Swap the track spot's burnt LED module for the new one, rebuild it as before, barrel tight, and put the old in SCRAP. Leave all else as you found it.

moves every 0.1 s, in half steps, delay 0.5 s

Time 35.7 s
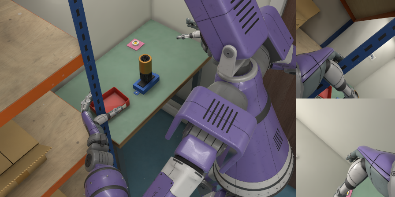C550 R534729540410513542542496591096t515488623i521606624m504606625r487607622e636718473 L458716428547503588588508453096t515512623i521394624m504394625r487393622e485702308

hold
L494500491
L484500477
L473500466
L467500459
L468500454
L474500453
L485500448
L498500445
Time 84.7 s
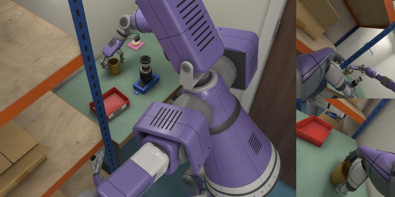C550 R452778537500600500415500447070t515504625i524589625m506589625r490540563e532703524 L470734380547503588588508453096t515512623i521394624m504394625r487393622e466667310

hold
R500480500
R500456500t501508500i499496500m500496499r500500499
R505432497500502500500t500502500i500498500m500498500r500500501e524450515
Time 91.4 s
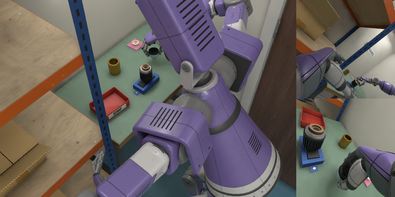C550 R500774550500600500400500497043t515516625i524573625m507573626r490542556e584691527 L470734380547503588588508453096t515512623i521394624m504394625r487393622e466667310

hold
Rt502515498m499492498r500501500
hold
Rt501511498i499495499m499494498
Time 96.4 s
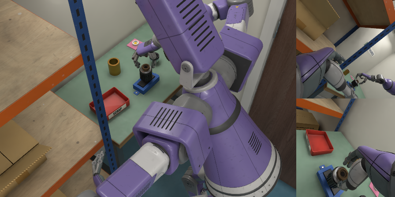C550 R491760515500600500401500515050t515515625i524579625m507580626r490540567e586691527 L470734380547503588588508453096t515512623i521394624m504394625r487393622e466667310

Rt500505500i500495500m500494500
Rt500505500i500495500m500494500
Rt500504500i500495500m500494500
Rt500505500i500495500m500499500
Rt500505500i500495500
Rt500500499i500497500
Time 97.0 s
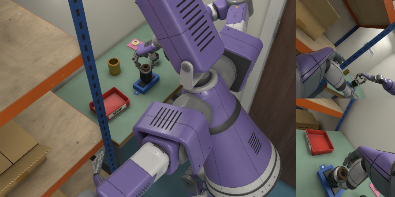C550 R491760515500600500401500515043t515518625i524576625m507576626r490540567e586691527 L470734380547503588588508453096t515512623i521394624m504394625r487393622e466667310

Rt500504499m500495499r500500499
Rt501509498i499496499m500493498r500500497
hold
Rr500500497
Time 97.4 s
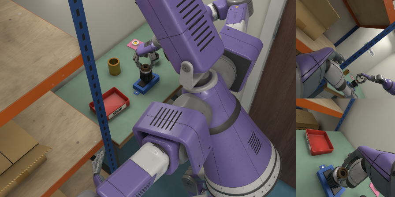C550 R491760515500600500401500515034t515522625i524570626m507572626r490540567e586691527 L470734380547503588588508453096t515512623i521394624m504394625r487393622e466667310

R500492502r500500497
R500478502i500496499r500500497
R496468509t501509498i500494498r500500497
R490468519r500500497
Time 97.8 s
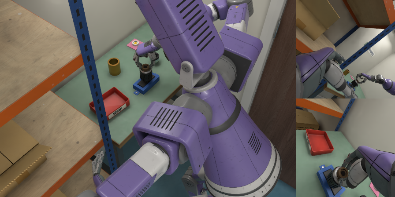C550 R491760515500600500401500515032t515523624i524569626m507571626r490540565e586691527 L470734380547503588588508453096t515512623i521394624m504394625r487393622e466667310

R479474540
R467480566t501510498r500501497
R461490582i499494499
R458502587t501511498m499496499
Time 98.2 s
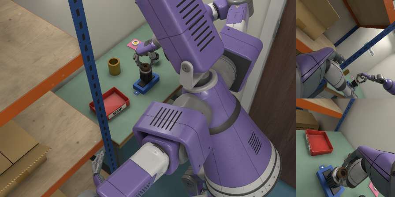C550 R491758516500600500401500515030t515524624i524569626m507569625r490540561e586691526 L470734380547503588588508453096t515512623i521394624m504394625r487393622e466667310

R461520582t501512498i499493499r500501499e452490512
R465538573r500502499e445498510
R466554570m500495499e444510508
R470572563500502500500e442518506
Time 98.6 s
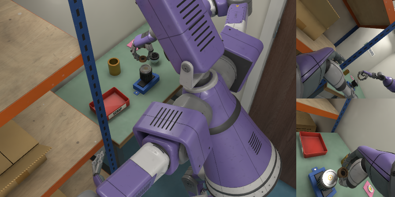C550 R487752524500600500401500515030t515524624i524569625m507569625r490540558e584689527 L470734380547503588588508453096t515512623i521394624m504394625r487393622e466667310

R472584561
R472582561
R476576553
R481574540
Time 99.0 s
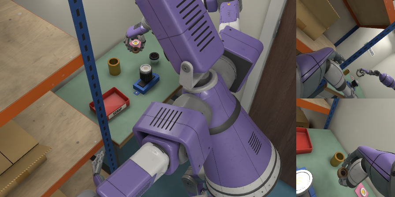C550 R479756541500600500401500515030t515525624i524569626m506569625r490542556e574688529 L470734380547503588588508453096t515512623i521394624m504394625r487393622e466667310

R487560524
R497546511
R500528502
R500522500
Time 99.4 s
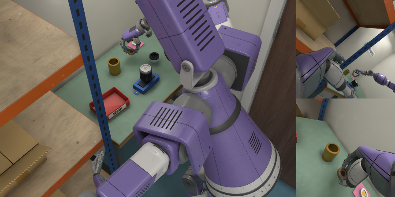C550 R472771554500600499401500515030t515525625i524569626m506569625r490543556e561694530 L470734380547503588588508453096t515512623i521394624m504394625r487393622e467667310

R500514500
hold
hold
Rt501509498i499494499m500497499
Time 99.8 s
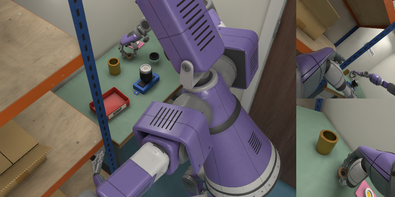C550 R469784560500600500401500516030t515525625i524569626m506569625r490543556e553703529 L470734380547503588588508453096t515512623i521394624m504394625r487393622e467667310

Rt500503500i500498500m500499500
Rt500499500i500501500m500501500
Rt500499500i500501500m500501500
Rt500499500i500502500m500502500
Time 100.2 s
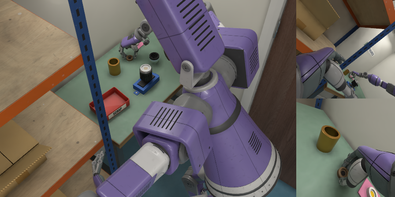C550 R469787560500600500401500516030t515525625i524569626m506569625r490543556e552705528 L470734380547503588588508453096t515512623i521394624m504394625r487393622e467667309

Rt500498500i500503500m500503500
Rt500494500i500505500m500505500r500499502
Rt500493500i500507500m500507500r500499505
Rr500497506
Rr500498506
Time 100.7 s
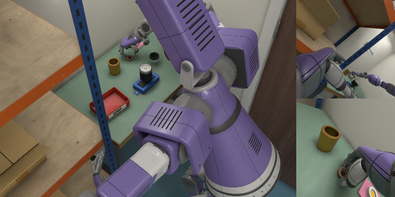C550 R470787560500600500401500516033t515522625i524571626m506570626r490543556e552705528 L470734380547503588588508453096t515512623i521394624m504394625r487393622e467667309

Rr500499505
hold
Rr500500502
hold
Rr500500501
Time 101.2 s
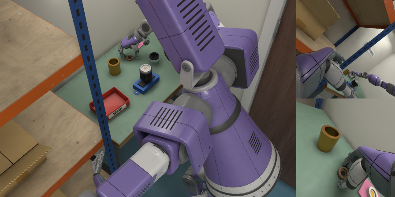C550 R470787560500600500401500516047t515516625i524578626m506577626r490541560e552705528 L470734380547503588588508453096t515512623i521394624m504394625r487393622e467667309

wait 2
R500480500t500499500i499501500m500501500
R500462500500502500500e510470508
R502456508500510500500
R503466514500520500500
R505476521500530500500
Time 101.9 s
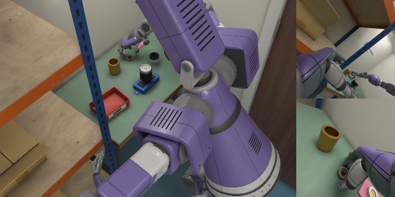C550 R470787560500600500401500516048t515515625i524578626m506578626r490540566e552705528 L470734380547503588588508453096t515512623i521394624m504394625r487393622e467667309

R506488525500536500500
R505492528500540500500
R504492526500540500500
R506492525500538500500
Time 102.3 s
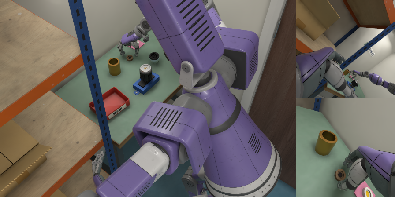C550 R470781560500600500402500518050t515515625i523579626m506579626r490540566e553700529 L470734380547503588588508453096t515512623i521394624m504394625r487393622e466667310

R507494527500538500500
R507494527500540500500
R507492527500540500500
R506492525500540500500
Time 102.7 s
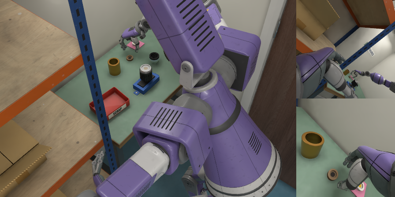C550 R471778565500600500409500542050t515514625i523579626m506579626r490540566e554695530 L470734380547503588588508453096t515512623i521394624m504394625r487393622e466667310

R507494527500540500500
R507494527500540500500
R507492527500540500500
R506494525500538500500
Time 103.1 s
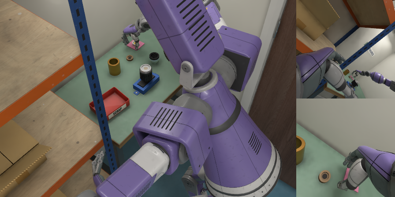C550 R472776572500600500426500568050t515514625i523579626m506579626r490540566e552693530 L470734380547503588588508453096t515512623i521394624m504394625r487393622e466667310

R506494525500538500500
R507494527500538500500
R504494526500538500500
R506500523502534500500
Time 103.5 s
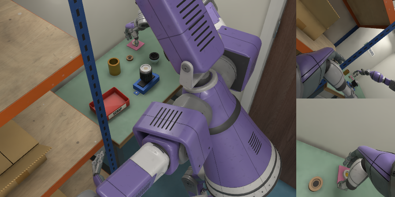C550 R474775577500600500446500584050t515514625i523579626m506579626r490540566e550693530 L470734380547503588588508453096t515512623i521394624m504394625r487393622e466667310

R505506519502530500500
R503518514500518500500
R502526508500508500500
R500520502
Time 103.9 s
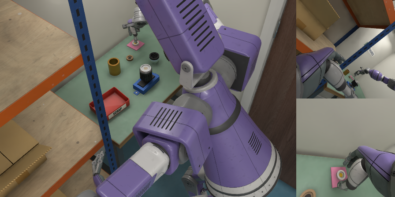C550 R475773582500600500472500596050t515514625i523579626m506579626r490540566e545694529 L470734380547503588588508453096t515512623i521394624m504394625r487393622e466667310

hold
hold
R500514500
R498528500
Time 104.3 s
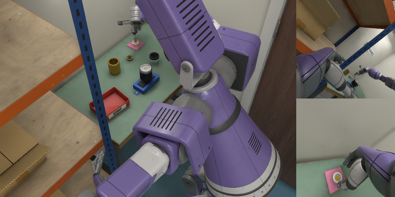C550 R476774586500600500492500600050t515514625i523579626m506579626r490540566e539697527 L470734380547503588588508453096t515512623i521394624m504394625r487393622e466667310

R498532500
R498528500
R500524500
R500520500e486508495
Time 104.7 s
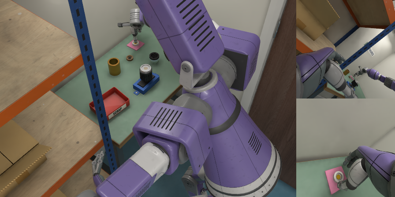C550 R476777586500600500493500600050t515514625i523579626m506579626r490540566e538698527 L470734380547503588588508453096t515512623i521394624m504394625r487393622e466667310

R500510500
hold
hold
Rt500505500i500495500m500495500
